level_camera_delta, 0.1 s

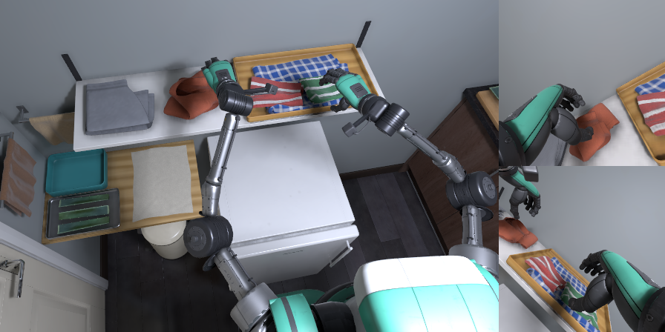R 260 771 648, -26 84 48, -42 -54 73, 62, tips 15 7 125, 21 84 125, 4 84 125, -12 85 122, -27 87 109. L -48 776 689, -14 89 43, 29 45 -84, 49, tips 15 -16 124, 21 -78 125, 4 -83 125, -13 -81 122, -27 -84 110. Base. Camera 1360, 4 88 47, 100 -4 0

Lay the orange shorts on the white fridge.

R510503489500496501489t501511500i500494500m500497500r500501500l500500500 L501514519498495500501t499502500i500498500m500502500r500500500l500503500 B500500500
